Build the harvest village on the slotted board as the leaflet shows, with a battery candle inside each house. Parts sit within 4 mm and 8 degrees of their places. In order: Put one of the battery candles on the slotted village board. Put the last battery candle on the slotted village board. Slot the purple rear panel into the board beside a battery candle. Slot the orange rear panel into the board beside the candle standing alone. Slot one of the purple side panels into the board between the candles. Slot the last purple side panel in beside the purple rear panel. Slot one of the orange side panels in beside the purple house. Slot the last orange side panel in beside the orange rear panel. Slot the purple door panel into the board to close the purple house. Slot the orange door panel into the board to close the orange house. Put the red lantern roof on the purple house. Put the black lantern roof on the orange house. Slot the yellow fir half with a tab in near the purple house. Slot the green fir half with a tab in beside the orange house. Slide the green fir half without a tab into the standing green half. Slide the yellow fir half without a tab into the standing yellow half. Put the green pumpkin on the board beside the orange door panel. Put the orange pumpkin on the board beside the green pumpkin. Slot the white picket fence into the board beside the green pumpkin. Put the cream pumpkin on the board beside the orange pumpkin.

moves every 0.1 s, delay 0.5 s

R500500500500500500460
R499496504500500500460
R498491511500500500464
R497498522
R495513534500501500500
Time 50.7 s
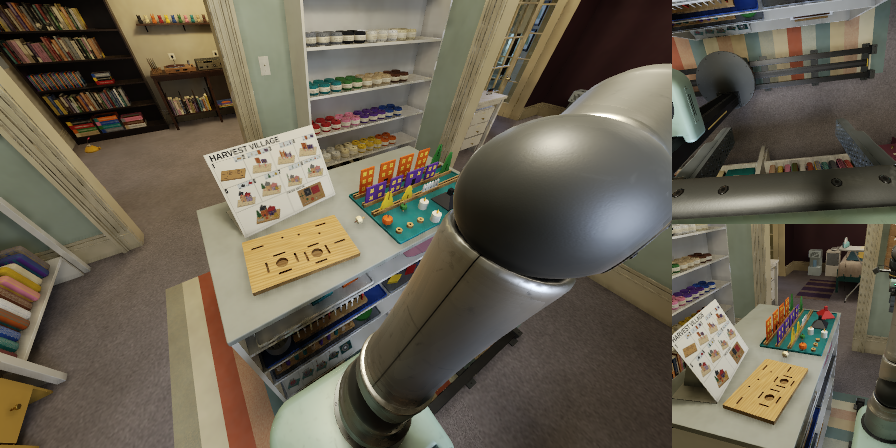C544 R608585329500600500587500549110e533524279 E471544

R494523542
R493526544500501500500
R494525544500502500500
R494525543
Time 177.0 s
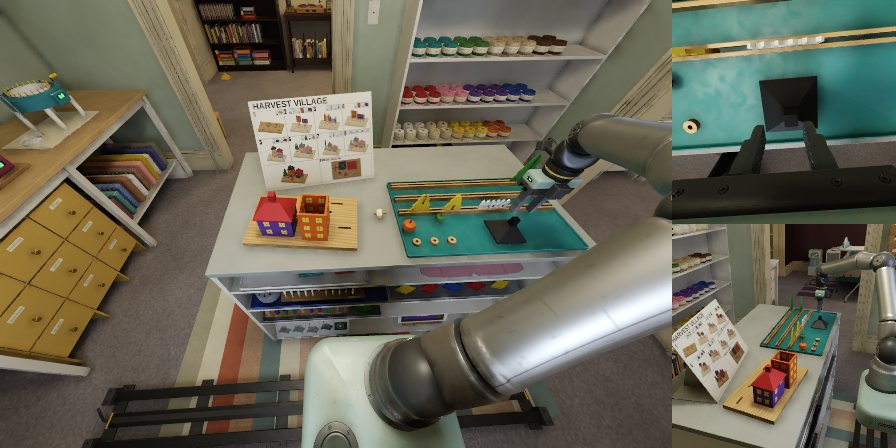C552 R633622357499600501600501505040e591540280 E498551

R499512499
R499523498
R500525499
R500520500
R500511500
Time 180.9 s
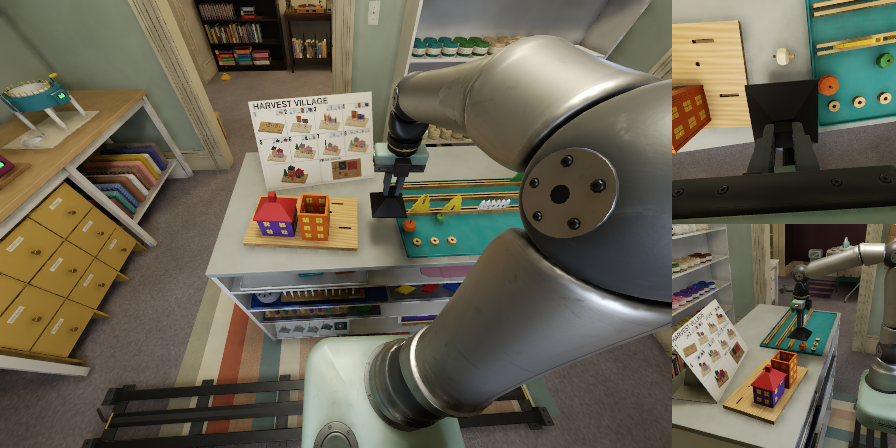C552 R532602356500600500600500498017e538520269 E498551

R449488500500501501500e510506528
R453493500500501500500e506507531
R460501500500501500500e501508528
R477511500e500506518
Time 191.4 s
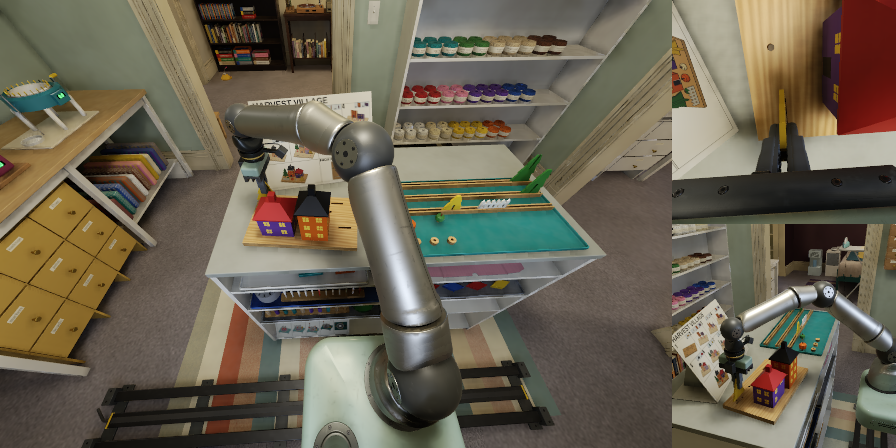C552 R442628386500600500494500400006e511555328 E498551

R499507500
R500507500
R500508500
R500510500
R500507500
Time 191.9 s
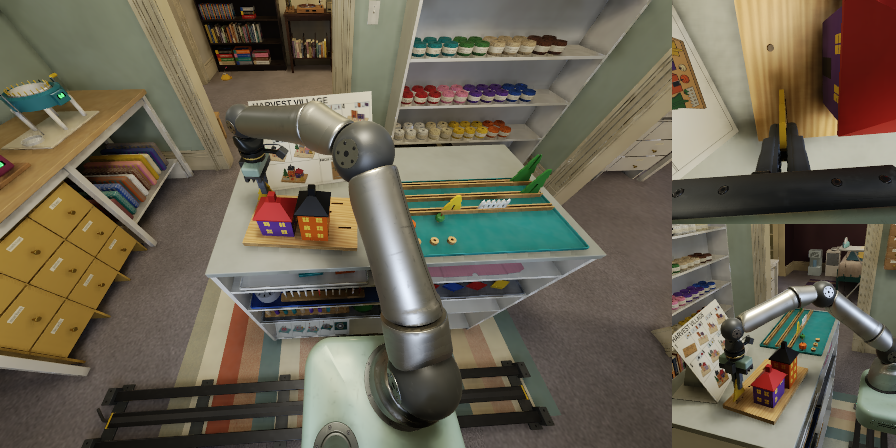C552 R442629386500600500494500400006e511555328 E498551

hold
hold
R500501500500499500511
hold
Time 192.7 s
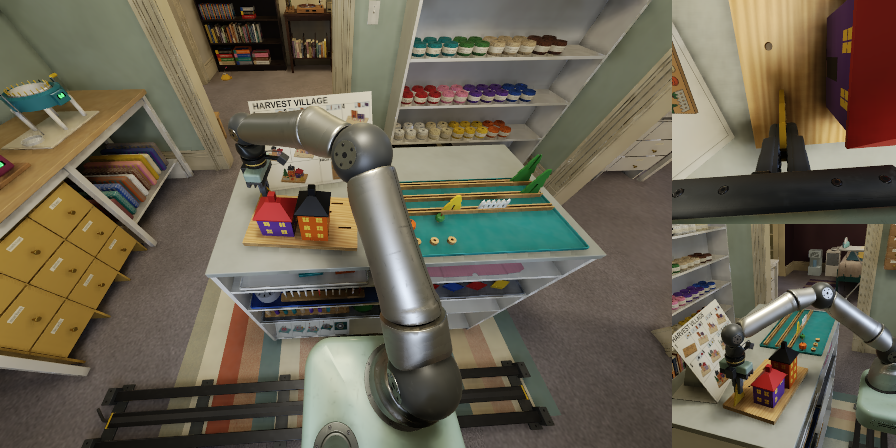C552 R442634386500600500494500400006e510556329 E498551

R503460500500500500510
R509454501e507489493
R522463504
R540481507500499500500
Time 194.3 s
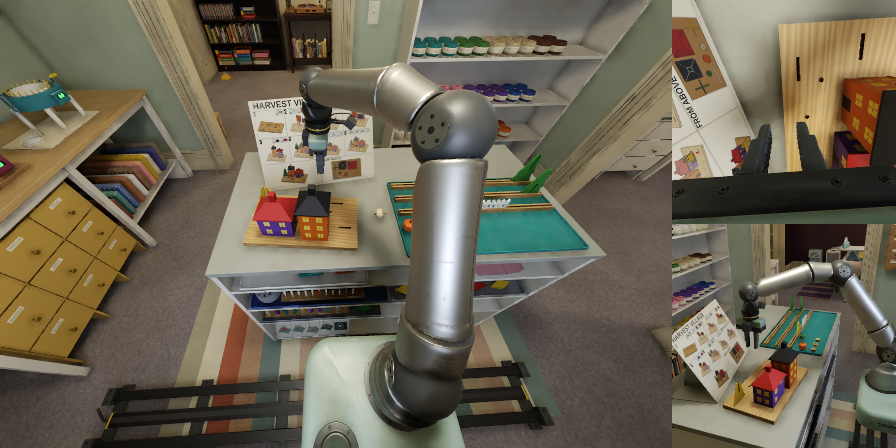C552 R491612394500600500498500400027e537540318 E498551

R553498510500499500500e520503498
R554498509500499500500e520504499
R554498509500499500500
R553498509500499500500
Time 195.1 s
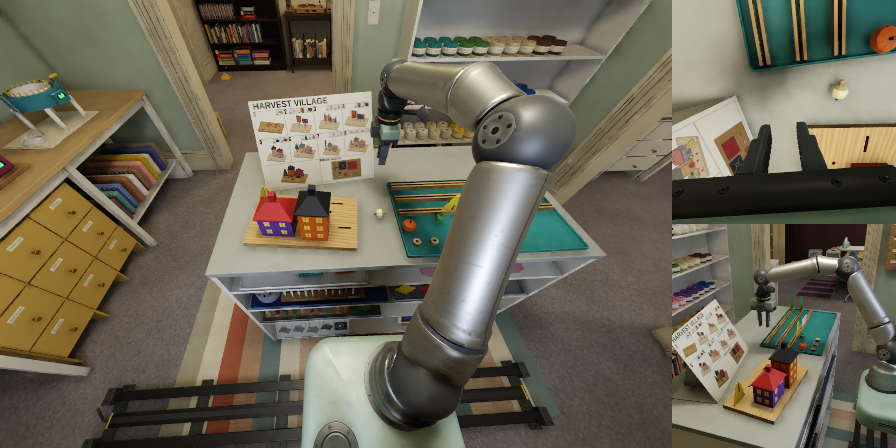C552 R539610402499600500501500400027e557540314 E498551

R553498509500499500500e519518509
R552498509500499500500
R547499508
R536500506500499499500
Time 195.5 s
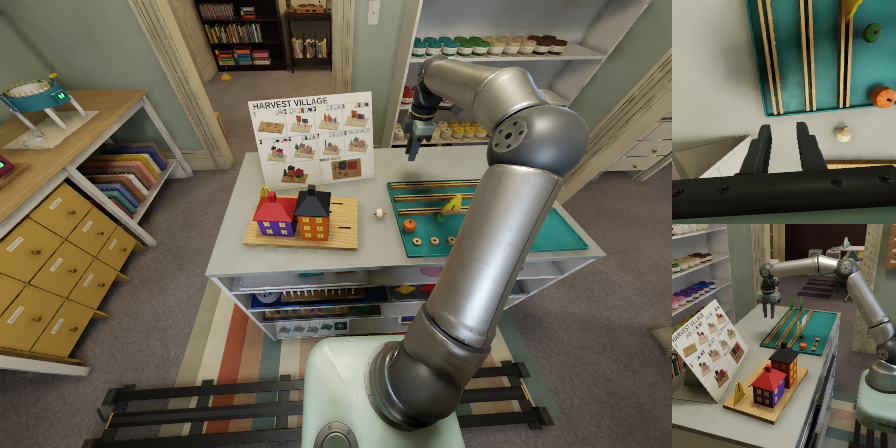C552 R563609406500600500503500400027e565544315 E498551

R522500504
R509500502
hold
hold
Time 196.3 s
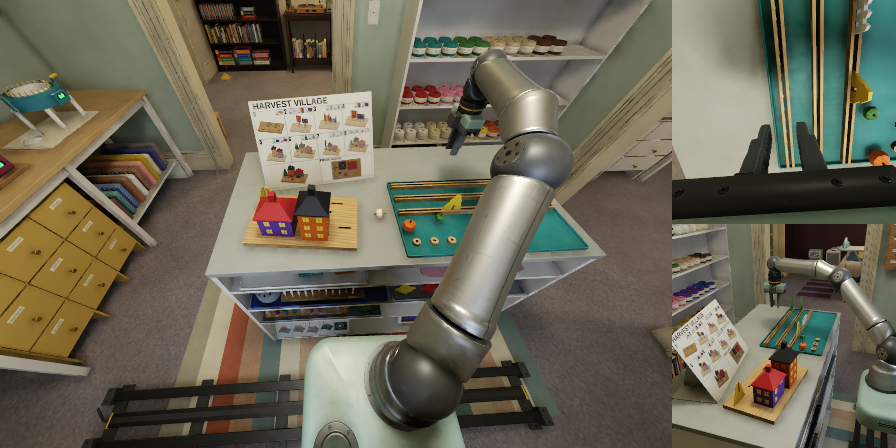C552 R594608411500600500505500400027e576557323 E498551

B501466500
B500456500
B501448501
B502442501
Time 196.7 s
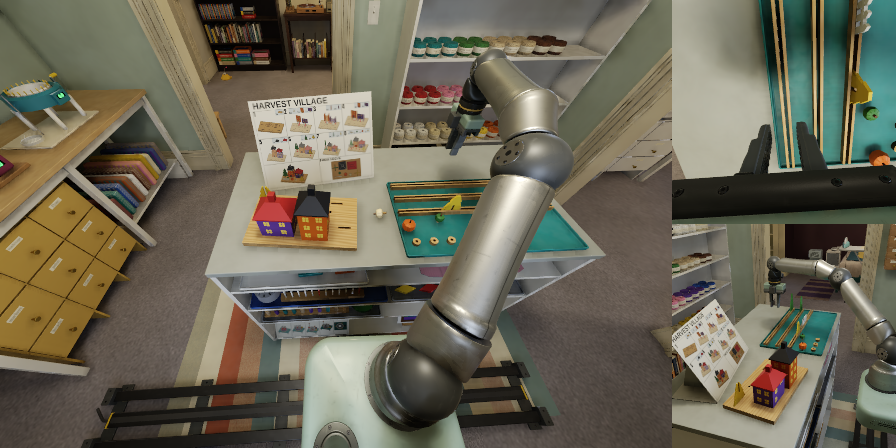C552 R594608411500600500505500400027e576557323 E498551

B502438500
B501437500
B501437500
B501438500
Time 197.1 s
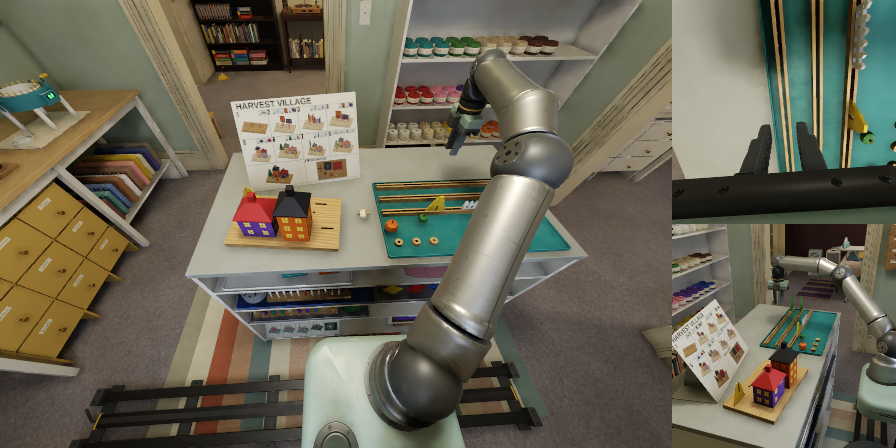C552 R594608411500600500505500400027e573557323 E498551

B501442501
R500499499 B502449501
B501458500
B500467500
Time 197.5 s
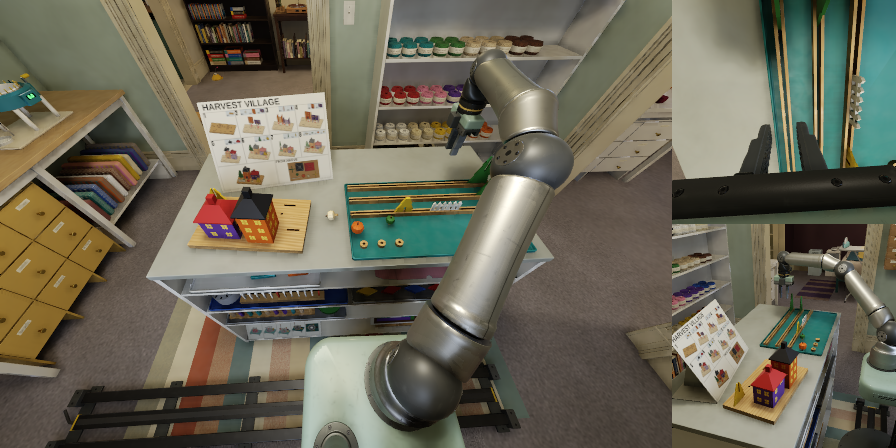C552 R594608411500600500505500400027e573557323 E498551

B500477500
B500489500
hold
hold
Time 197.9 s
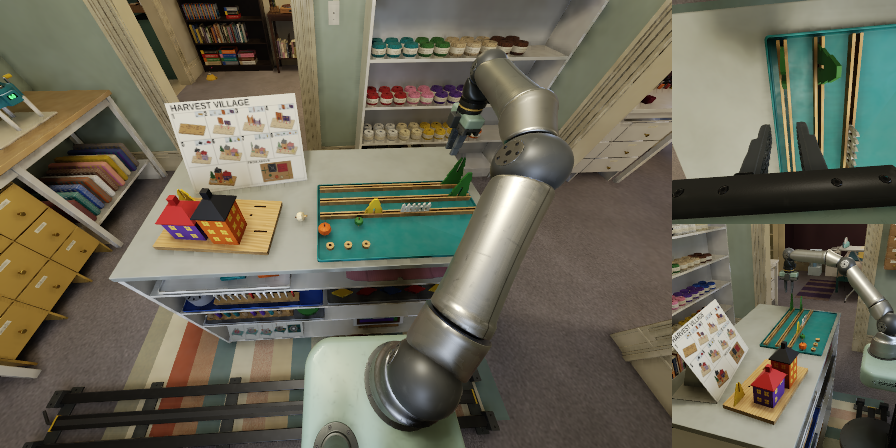C552 R594608411500600500505500400027e576557323 E498551

hold
hold
hold
R506510499
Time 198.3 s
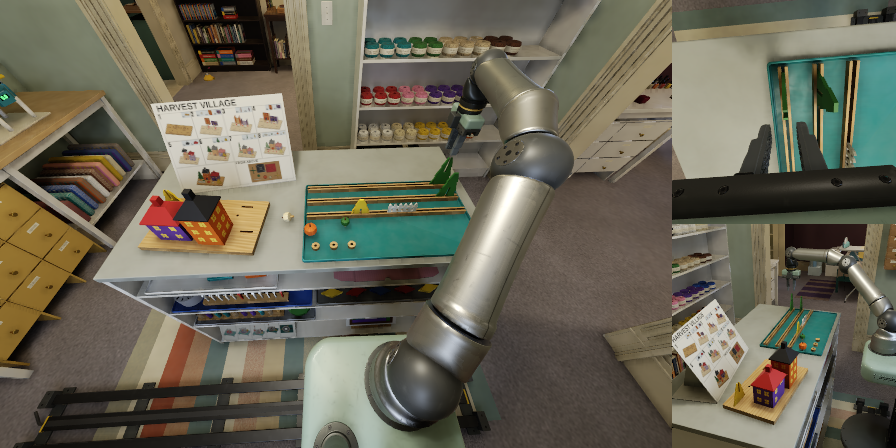C552 R594608411500600500505500400027e576557323 E498551

R512522498
R509533499
R502537500
R500532500
R500524500
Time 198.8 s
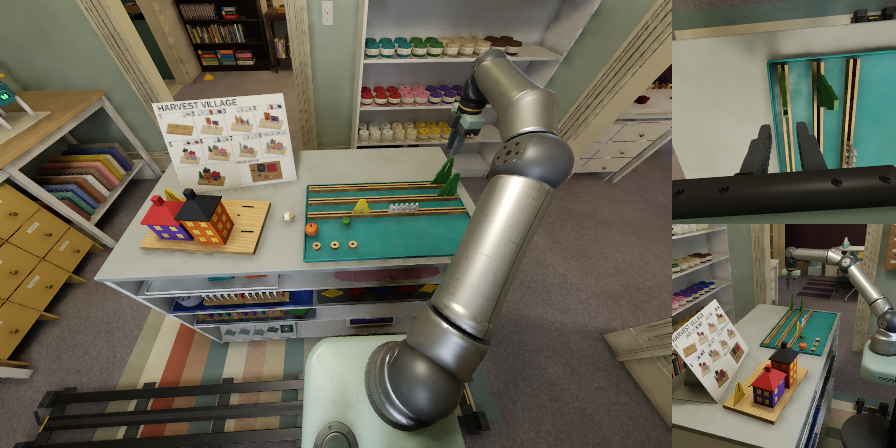C552 R594608411500600500505500400027e576557323 E498551

R500513500
hold
hold
hold
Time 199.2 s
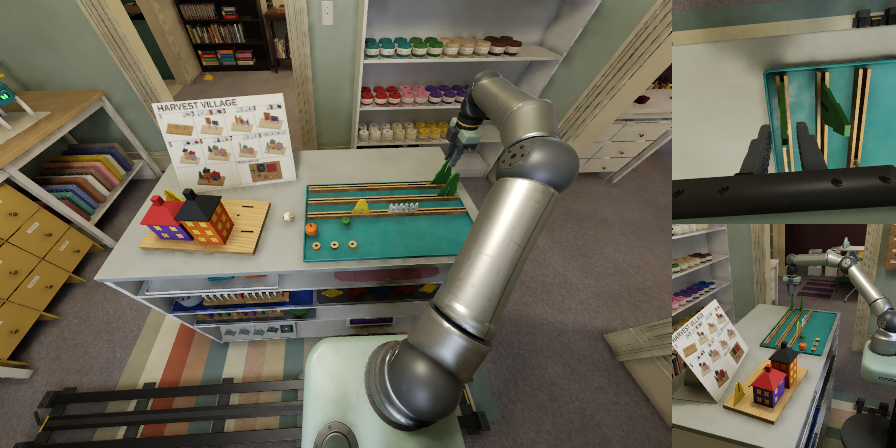C552 R597621411500600500505500400027e579558322 E498551

hold
R499500500
hold
R499500500
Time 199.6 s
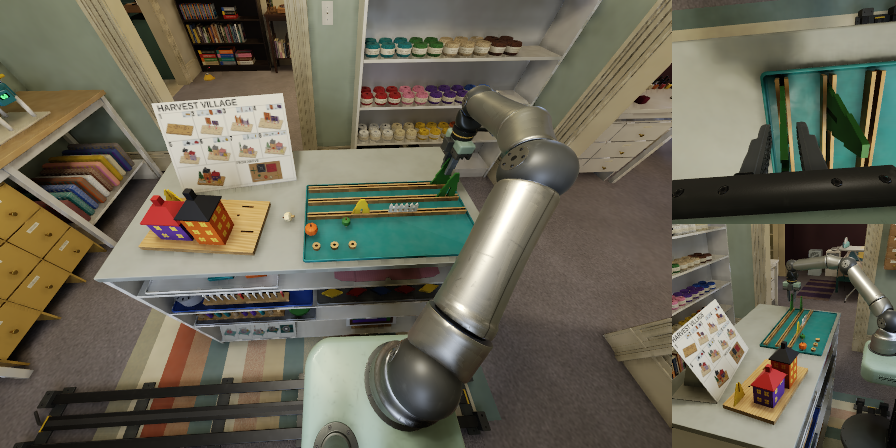C552 R598628411500600500505500400027e580559323 E498551

hold
hold
R500500500500500500474
hold
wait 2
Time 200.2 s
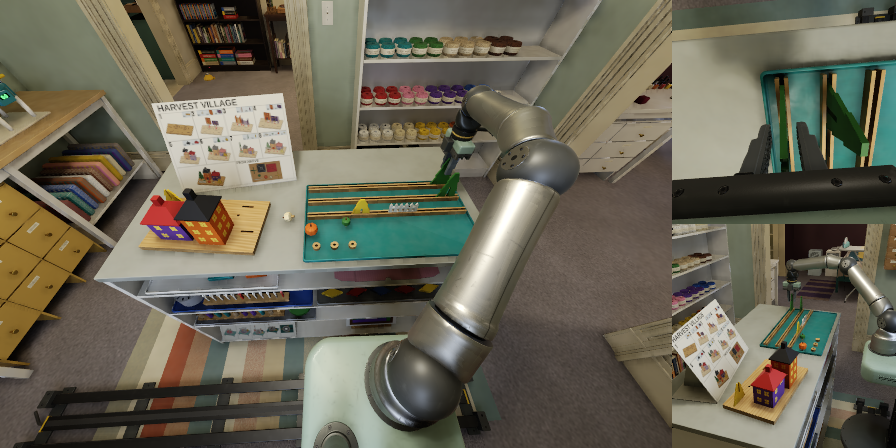C552 R597628411500600500505500400027e580559323 E498551

hold
hold
R500483500
R497468499
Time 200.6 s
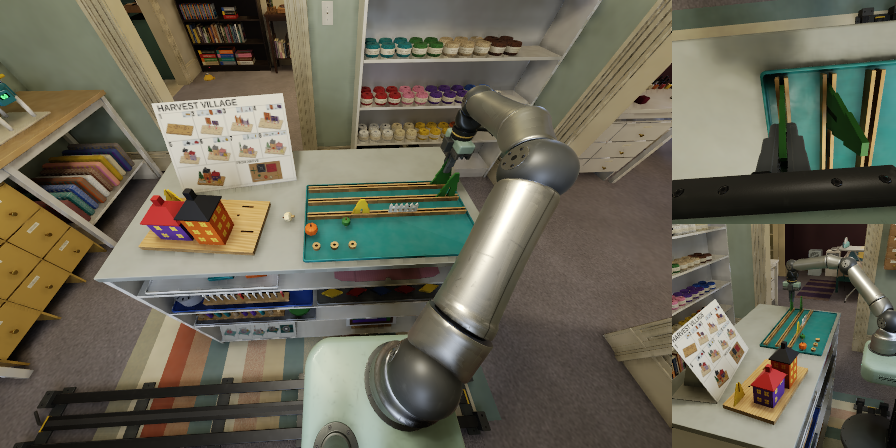C552 R597628411500600500505500400006e580559323 E498551

R482466494500501500500e493485491
R467474489
R457482485500501500500
R451488484
R450491484
R450491484500501500500
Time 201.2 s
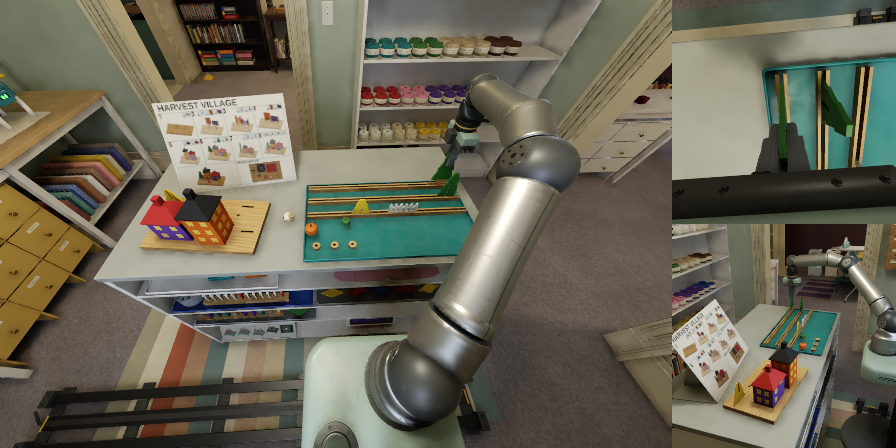C552 R596619410500600500505500400006e579557322 E498551

R450491483e482483485
R450491483500501501500e484485487
R451491484499501501500
R450491484
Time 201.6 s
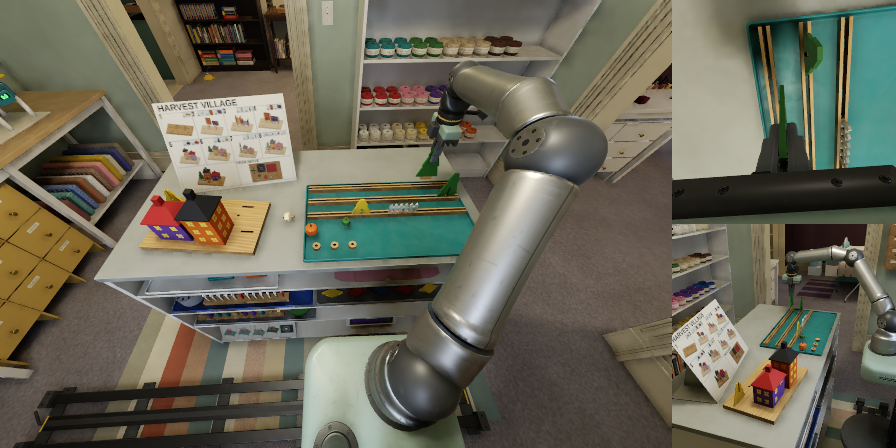C552 R576612404500600500504500400006e572546315 E498551

R450492484500501500500
R451491484
R451491484500501500500e484492492
R450491484
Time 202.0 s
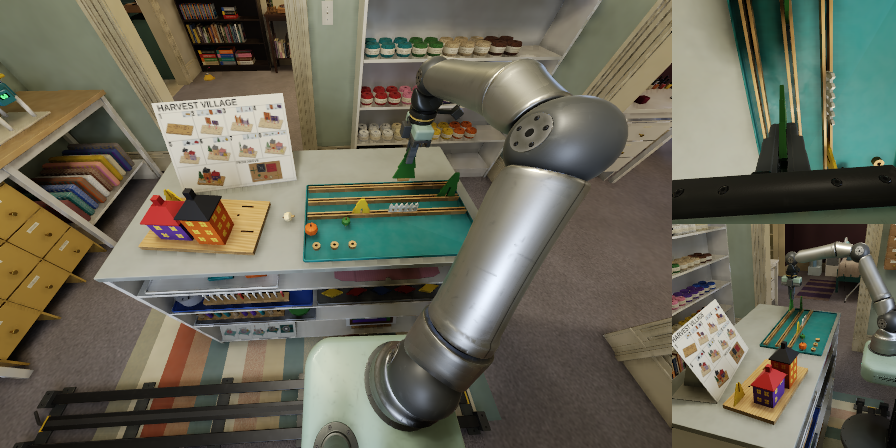C552 R554608397500600500502500400006e563538308 E498551

R450491483500501501500
R450491483
R451491484500501500500
R450492484
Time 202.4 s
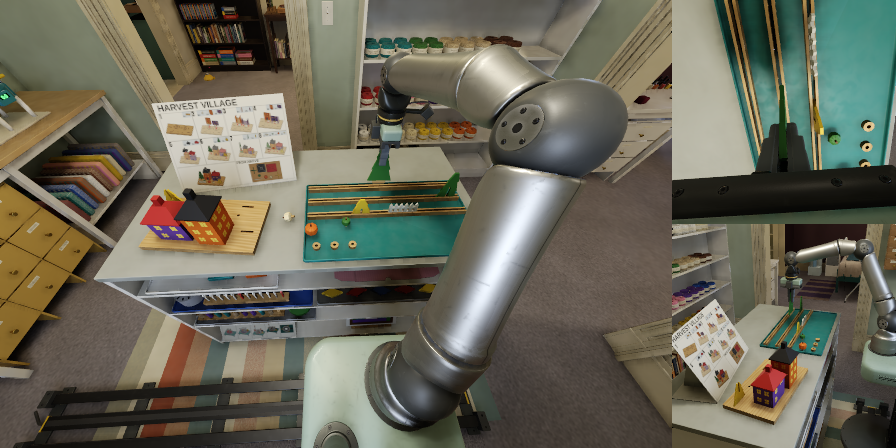C552 R532604389500600500501500400006e554532303 E498551

R450491484e486501503
R451491484500501500500e487502505
R451492484
R450492483500501501500
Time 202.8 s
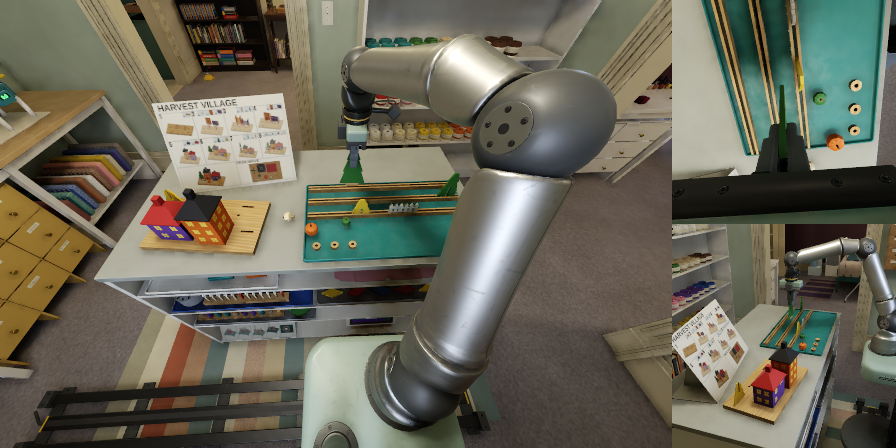C552 R509600382500600501499501400006e546529300 E498551

R450491484
R450491485500501500500
R450492484
R450492483500501500500e478509513
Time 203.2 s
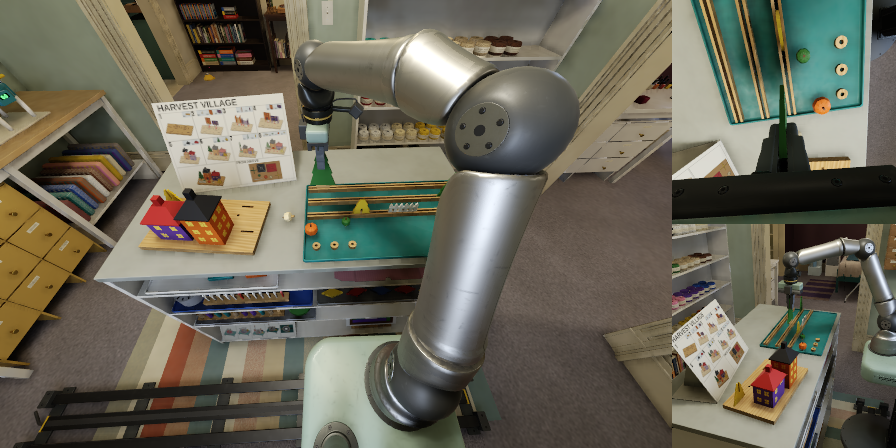C552 R487596375500600500498500400006e539529300 E498551

R450491484
R451492484
R450492483500501501500
R453492484
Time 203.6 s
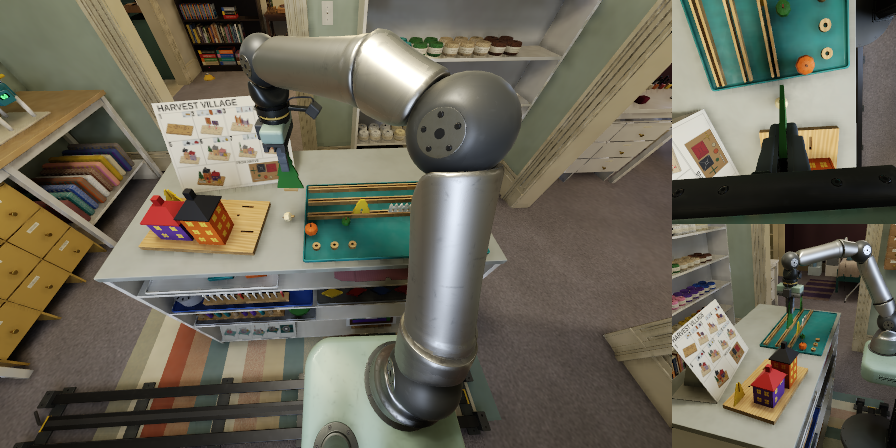C552 R465592368500600501496501400006e530531303 E498551

R462494488500501500500
R472496491
R486498495
R496499498
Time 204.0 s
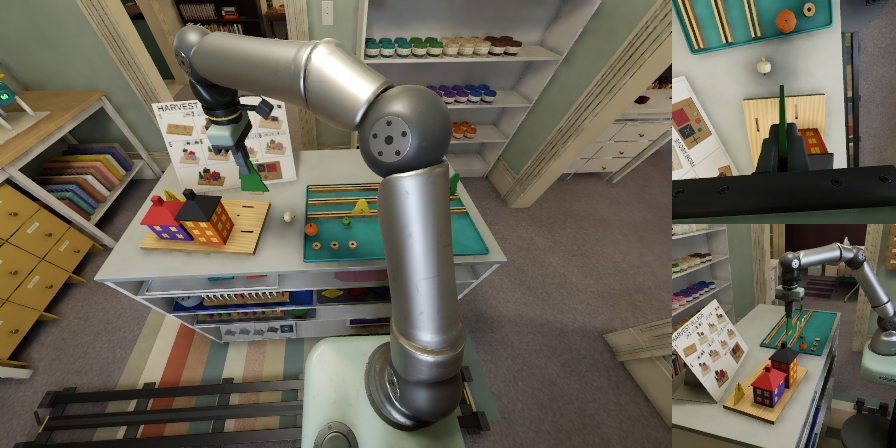C552 R443588360500600500495500400006e519535309 E498551

hold
hold
hold
B500497500
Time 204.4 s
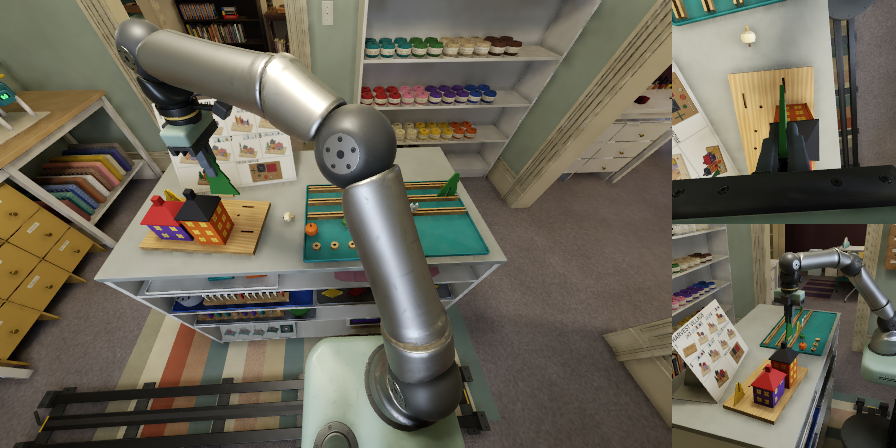C552 R427586355500600500494500400006e506541311 E498551

B500493500
B500493500
hold
hold
hold
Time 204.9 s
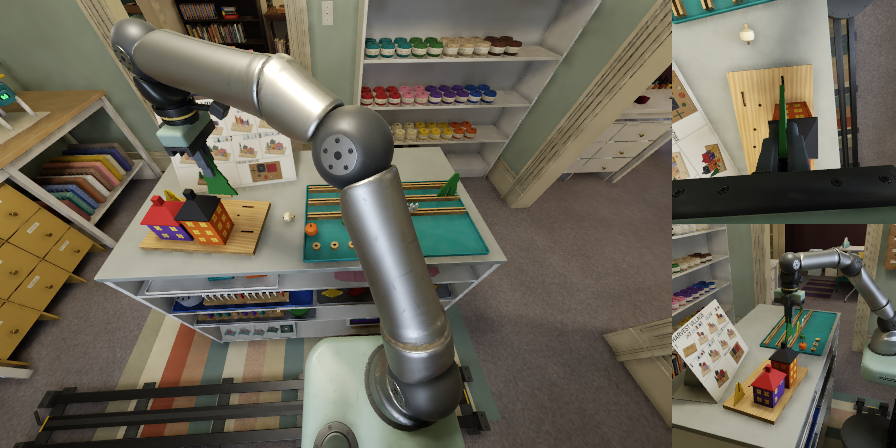C552 R427586355500600500494500400006e505541311 E498551

hold
R500503500
R501516500
R501532501
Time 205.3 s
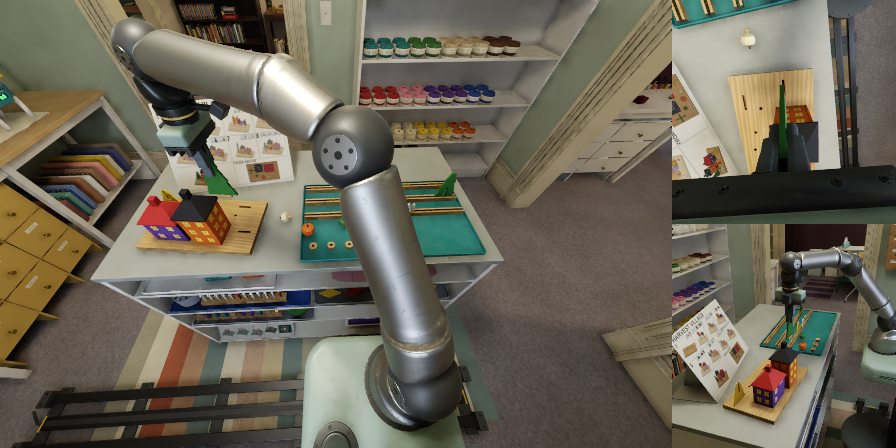C552 R427586355500600500494500400006e505541311 E498551

R501544502
R501550501
R500551500e504506510
R500547500
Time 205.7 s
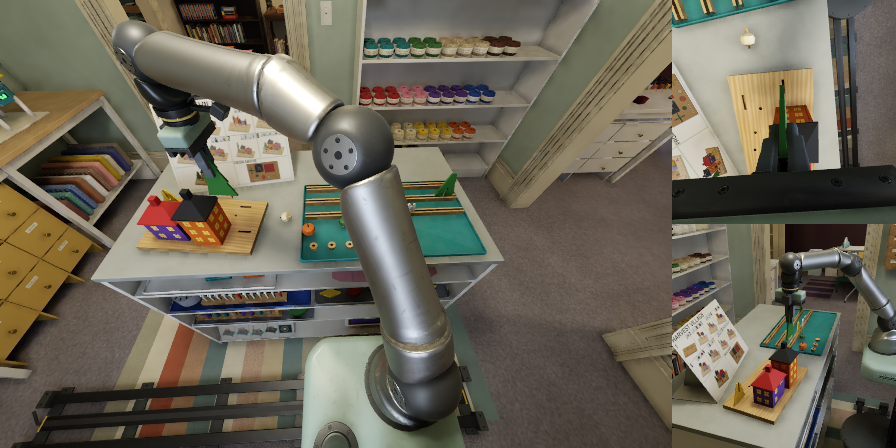C552 R427587355500600500494500400006e505541311 E498551

R500537500
R500525499
R500512500
R500503500
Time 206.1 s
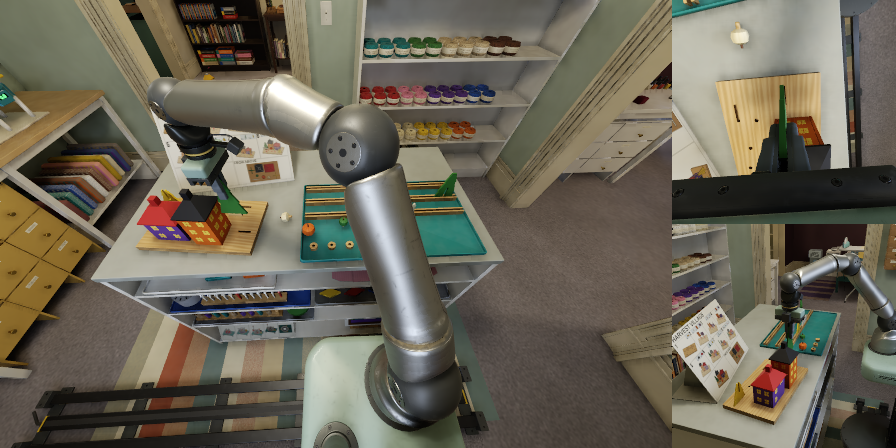C552 R428607355500600500494500400006e507542312 E498551

hold
hold
R500502500
R500504501
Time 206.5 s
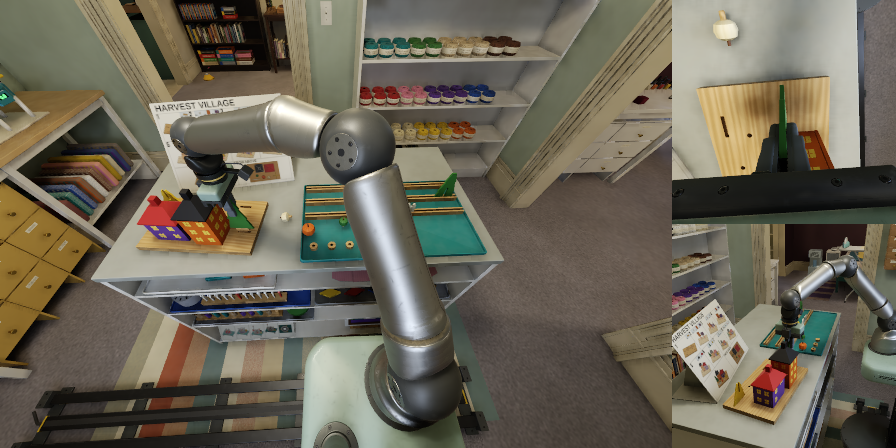C552 R428622355500600500494500400006e507544316 E498551

R500506501
R500507500
R500509499
R500510500
hold
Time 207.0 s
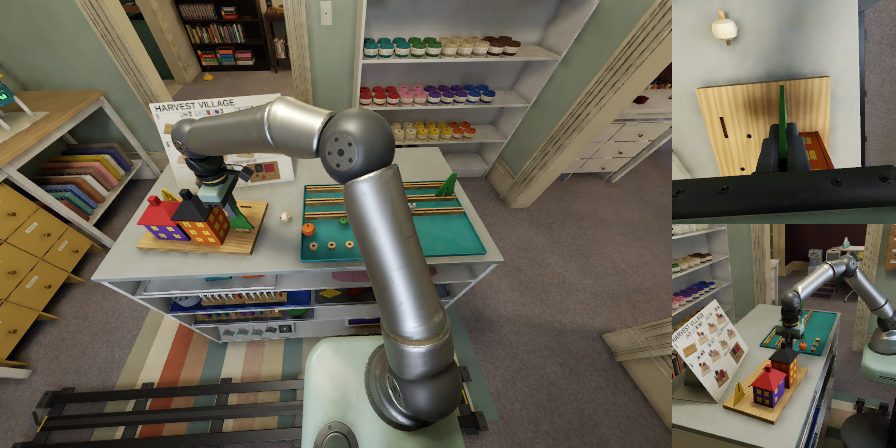C552 R427622355500600500494500400006e507545316 E498551

hold
hold
hold
R501501500
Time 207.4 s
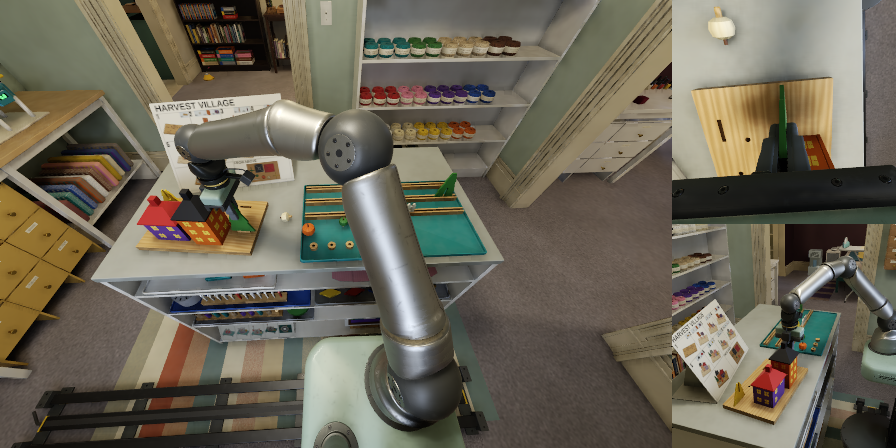C552 R427626355500600500494500400006e506545317 E498551

hold
hold
R501501500500500500510
hold
hold
